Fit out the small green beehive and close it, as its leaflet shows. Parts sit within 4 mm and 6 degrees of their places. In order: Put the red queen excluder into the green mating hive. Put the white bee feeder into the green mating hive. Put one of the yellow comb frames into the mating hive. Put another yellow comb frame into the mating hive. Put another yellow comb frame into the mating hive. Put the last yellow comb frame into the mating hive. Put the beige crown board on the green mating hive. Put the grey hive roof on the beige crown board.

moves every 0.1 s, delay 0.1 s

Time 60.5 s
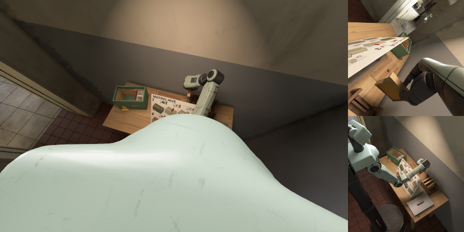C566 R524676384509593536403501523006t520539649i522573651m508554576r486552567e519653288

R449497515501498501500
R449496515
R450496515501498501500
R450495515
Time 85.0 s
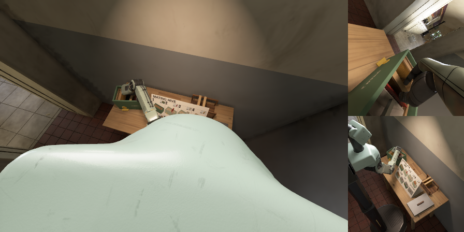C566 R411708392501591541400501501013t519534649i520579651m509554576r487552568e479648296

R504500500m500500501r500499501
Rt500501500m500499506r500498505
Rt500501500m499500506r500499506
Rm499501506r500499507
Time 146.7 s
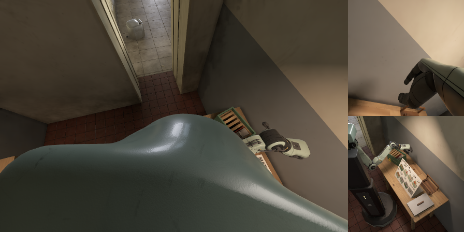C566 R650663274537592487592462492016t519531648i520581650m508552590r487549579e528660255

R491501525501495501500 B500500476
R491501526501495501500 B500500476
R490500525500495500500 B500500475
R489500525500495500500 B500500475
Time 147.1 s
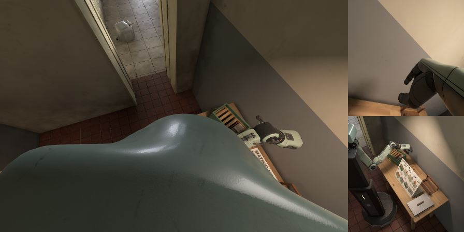C566 R646663285537592490593462499016t519531648i520581650m508552590r487549579e526660257

R489500524500495500500 B500500476
R489500524500495500500 B500500477
R489500524501495500500 B500500477
R489499524501495500500 B500500477
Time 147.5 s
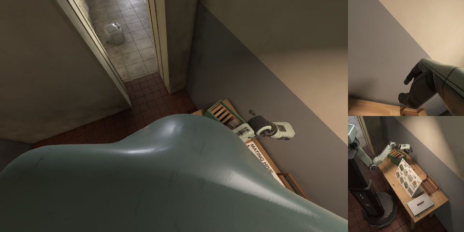C566 R641663296538592493592462506016t519531648i520581650m508552590r487549579e524661258

R488499523500495500500 B500500477
R488500522500495501500 B500500477
R488501522500495501500 B500500478
R488500521500495500500 B500500479
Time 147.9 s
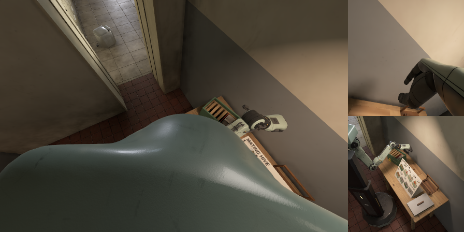C566 R636663306538592495592462513016t519531648i520581650m508552590r487549579e522661260

R487500521501495500500 B500500480
R487500520501496500500 B500500480
R487500518500496500500 B500500481
R487500518500496500500 B500500482
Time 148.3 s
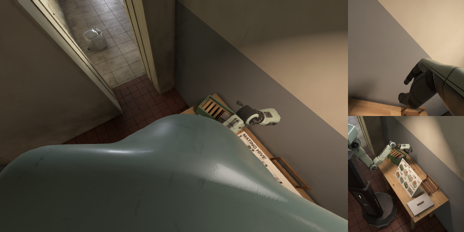C566 R631663316539592498591462519016t519531648i520581650m508552590r487549579e521661261

R488500517500496500500 B500500482
R489500516500496500500 B500500483
R489500515500496501500 B500500484
R488500515500496501500 B500500485
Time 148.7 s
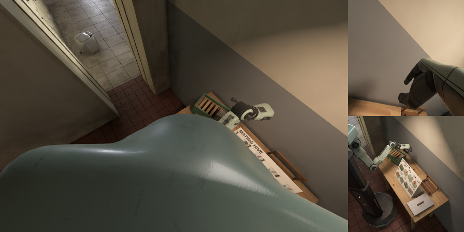C566 R625663323539592500589462524016t519531648i520581650m508552590r487549579e519661261

R489499514501496500500 B500500486
R489500513501497500500 B500500487
R490500512500497500500 B500500488
R491500511500497500500 B500500489
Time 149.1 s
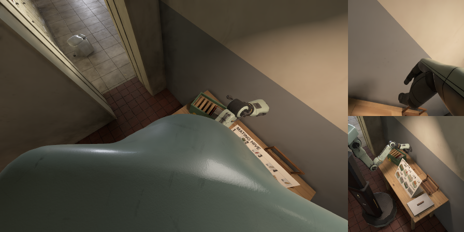C566 R620663329539592503588462529016t519531648i520581650m508552590r487549579e518661262

R492500510500498500500 B500500490
R492500509500498500500 B500500491
R492500508500498500500 B500500492
R493500508500498501500 B500500493
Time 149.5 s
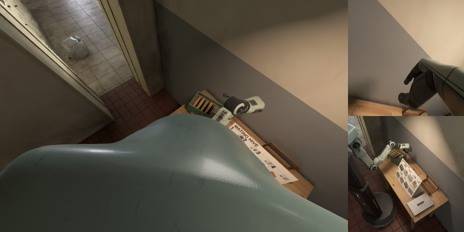C566 R617663334539592504587462532016t519531648i520581650m508552590r487549579e517661262

R494500507500498501500 B500500494
R495500506 B500500495
R495500504500499500500 B500500496
R496500504
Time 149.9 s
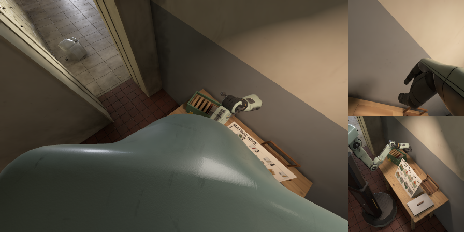C566 R614663337538592505586463534016t519531648i520581650m508552590r487549579e517661263

R497500503500499500500
R497500503
hold
R499500501
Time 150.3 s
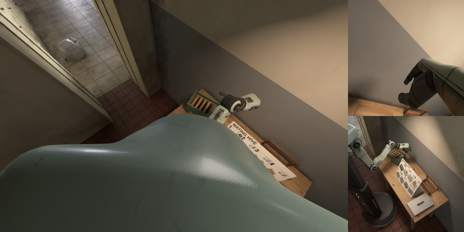C566 R613663338538592505586463535016t519531648i520581650m508552590r487549579e516661263

hold
hold
hold
R503506498499503501500
R507514496499506502500
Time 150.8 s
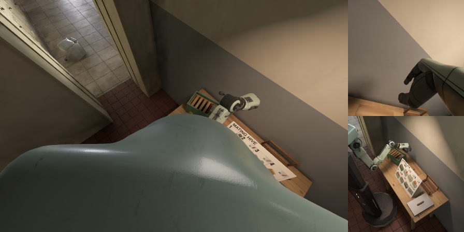C566 R613663338538592505586463534016t519531648i520581650m508552590r487549579e517661263

R511520495498509503500
R514524495497511504500
R517528496497514505500
R518531497497516505500
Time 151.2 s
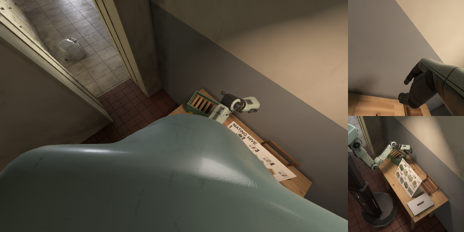C566 R618673335533594496592469522016t519531648i520581650m508552590r487549579e520660268

R517533497497516506500
R516533496498517506500
R515535494498517506500
R513538492498516507500
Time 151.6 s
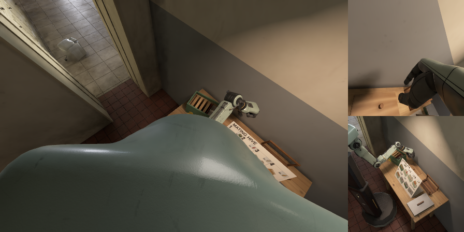C566 R625688333521597486598478498016t519531648i520581650m508552590r487549579e528656275

R511542489499516507500
R509545485500516506500
R506544484500513505500
R503540485500509504500
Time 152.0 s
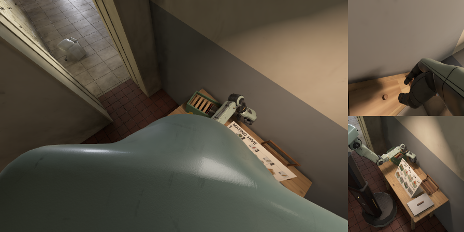C566 R629708327507598481596488475016t519531648i520581650m508552590r487549579e535652280

R502532489500506502500
R501525494500504501500
R501517499
R501511501
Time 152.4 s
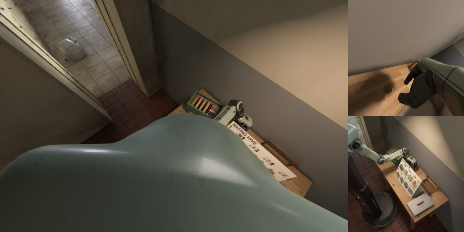C566 R630721324502598480594491466016t519531648i520581650m508552590r487549579e538650282

R501506501
R501503501
R500502501
R500501501
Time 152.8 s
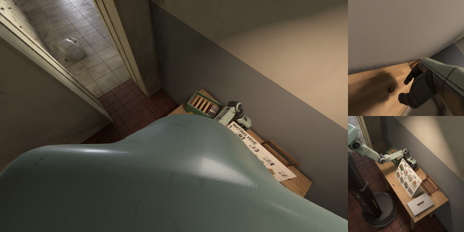C566 R630724324502598480594491467016t519531648i520581650m508552590r487549579e539650283

hold
hold
hold
R501507502
R503513504
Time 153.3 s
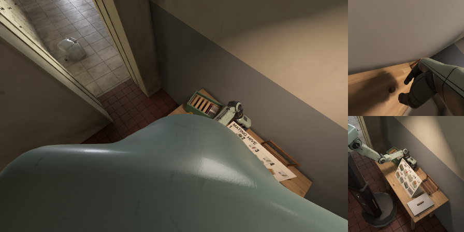C566 R630724324502598481594491467016t519531648i520581650m508552590r487549579e539649283

R504515505
R504515504
R503513504
R502510503
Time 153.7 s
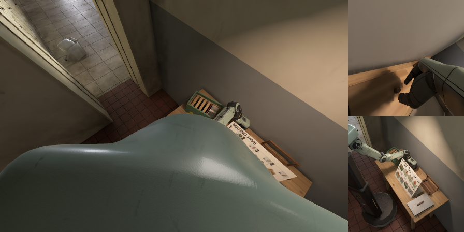C566 R632731326502598480594491467016t519531648i520581650m508552590r487549579e543646287

R501508502
R500507501t500501500i500499500
R500506500t500504500i501495500
R500506500
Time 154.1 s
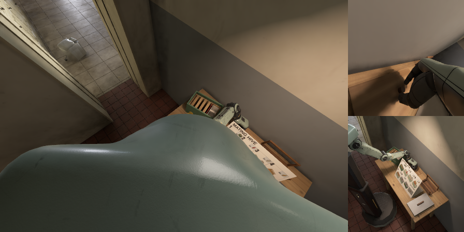C566 R632735327502598480594491467015t519532648i520580650m508552590r487549579e546644290

R500504500501500500500t500504500i501495500
Rt500504500i500495500
hold
Rt501504500i499500500
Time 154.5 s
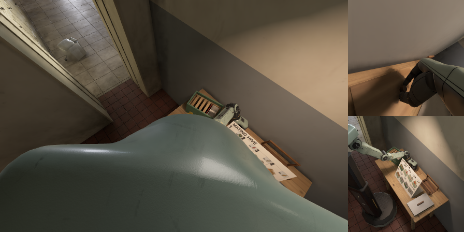C566 R633736327502598481594492467007t519537649i521575650m508552590r487549579e546643290

Rt500504500i500501500
Rt500504500
Rt501501499i501496499
Rt501504498i501492498m500500498r500500498
R500499499t501508498i501488497m500499496r500500496
R500492499t501508498i501491497
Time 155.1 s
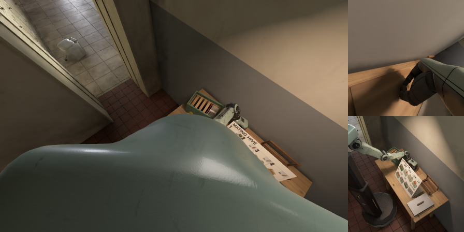C566 R632736327502598481594492467004t519539648i521573650m508552589r487549578e546644290

R500483500t501505499i501496499m500500496r500500496
R499472501t501504499i501498499m500500496r500500497
R498461502t501505499i501497499m500500496r500500497
R496453503500499500500i500495499m500500496r500501497
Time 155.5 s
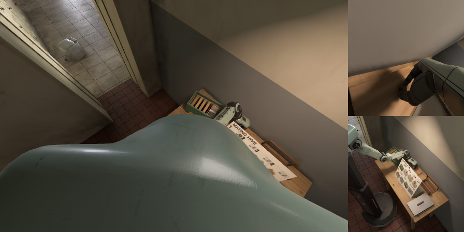C566 R632727327502598481594492467005t520539648i522573650m508552583r487549574e541648285

R494449505t500507498i500493498m500500497
R491447508499499501500i501492498m500500497r500501497
R487448510499499501500t501509498m500501497
R484450514499499501500i501491497r500501498
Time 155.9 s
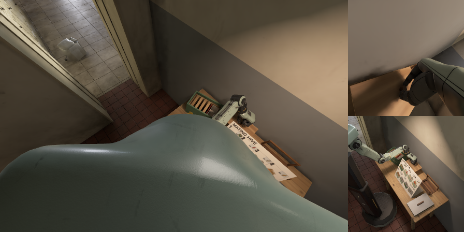C566 R629704330503598482594492468004t519539648i521573650m508552579r487550570e537650284

R480452518499498501500m500501498r500501498
R476456523499497501500t501510497m500501498r500501498
R472462528499497502500r500501499
R468472533500496502500
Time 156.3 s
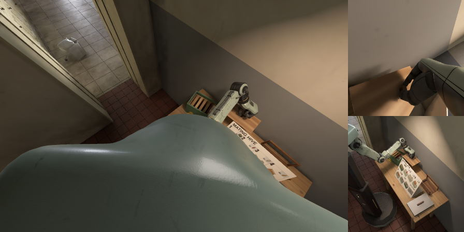C566 R619684338503598481596492472004t519539649i521572650m508554576r487551568e535649289

R464482536500494502500
R460493535499493503500
R457501533499493503500
R453507527500494503500
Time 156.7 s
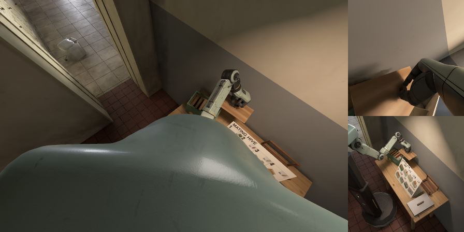C566 R603678353501598481598495481004t519539648i521573650m508554576r487552568e529648295

R450508520500494503500
R449508516500495502500
R449509514500497501500
R451512512500497501500
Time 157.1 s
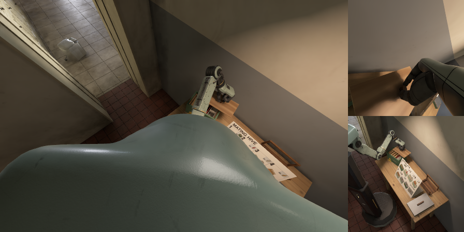C566 R580682362501598481599497489004t519539648i521573650m508554576r487552568e519650295

R455514511500498502500
R467517507500499502500
R479519504
R490517502
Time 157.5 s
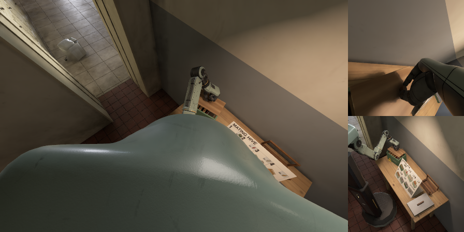C566 R563688366500598481600498491004t519539648i521573650m508554576r487552568e513652293

R497513501
R500508500
R501504500
R501501500
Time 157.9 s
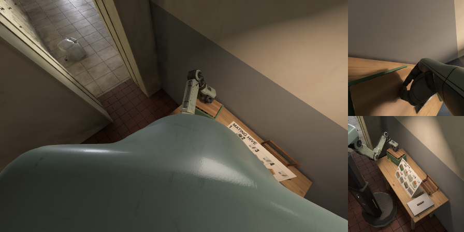C566 R561694366500598481600499491004t519539648i521573650m508554576r487552568e513652293

R500501500
hold
hold
hold
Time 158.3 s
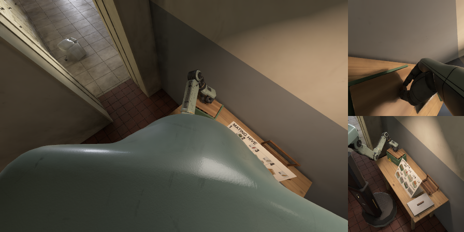C566 R562694366499598481600499491004t519539648i521573650m508554576r487552568e513652293

R501503500499500501500
R501508500499500502500
R502509500499500502500
R502508500499499502500
